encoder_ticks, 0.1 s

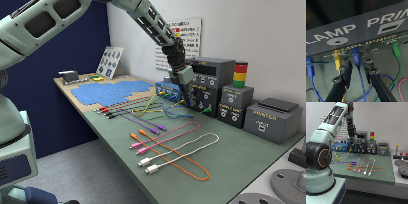R joints 9 49 18 78 -25 32 19, 738 25 59, 41 1 -91, 0 -100 -1, 28. Torso joints 304. Base. Camera 131 -537 355, 54 77 -35, 81 -58 -3
2152,2610,2254,2937,1763,2407,2262,28,304,0,0,2048

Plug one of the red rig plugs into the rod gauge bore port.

2156,2574,2255,2980,1767,2400,2267,28,304,0,0,2048
